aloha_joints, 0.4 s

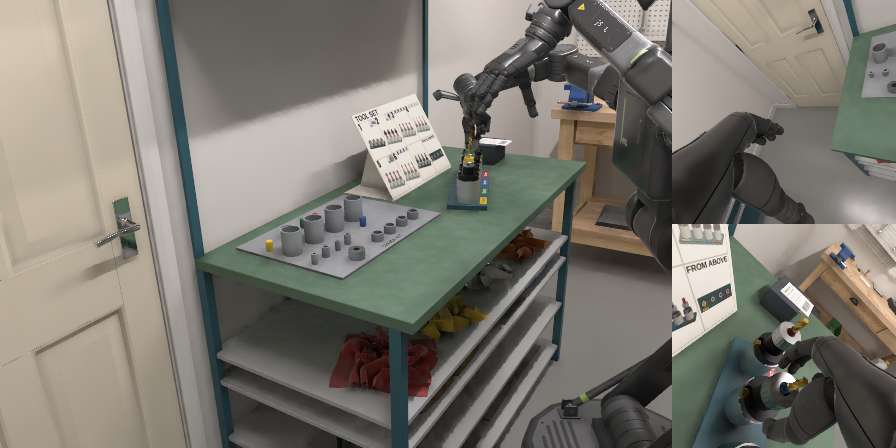R joints 118 72 -126 97 -111 105 -49, 382 -547 152, 0 0 -100, -36 -93 0, 63, tips 13 8 124, 24 86 125, 7 87 125, -10 40 64, -21 39 57. L joints 124 60 -79 111 86 -105 61, 406 291 423, 0 0 -100, -97 -25 0, 96, tips 15 12 123, 21 -106 124, 4 -106 125, -13 -107 122, -28 -104 102. Torso joints 337. Base. Camera 573 1453 668, 12 -92 -37, -99 -11 -5
[2.170, 1.053, -1.380, 1.935, 1.503, -1.834, 1.061, 1.00, 0.015, 0.012, 0.123, 0.021, -0.106, 0.124, 0.004, -0.106, 0.125, -0.013, -0.107, 0.122, -0.028, -0.104, 0.102, 2.068, 1.265, -2.205, 1.686, -1.931, 1.826, -0.851, 0.66, 0.013, 0.008, 0.124, 0.024, 0.086, 0.125, 0.007, 0.087, 0.125, -0.010, 0.040, 0.064, -0.021, 0.039, 0.057, 0.337, 0.000, 0.000, 0.000]

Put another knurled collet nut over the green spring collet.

[2.170, 1.053, -1.380, 1.935, 1.503, -1.834, 1.061, 1.00, 0.015, 0.012, 0.123, 0.021, -0.106, 0.124, 0.004, -0.106, 0.125, -0.013, -0.107, 0.122, -0.028, -0.104, 0.102, 2.141, 1.290, -2.172, 1.704, -1.965, 1.870, -0.991, 0.65, 0.014, 0.008, 0.124, 0.024, 0.086, 0.125, 0.007, 0.085, 0.125, -0.010, 0.040, 0.066, -0.021, 0.039, 0.058, 0.337, 0.000, 0.000, 0.000]
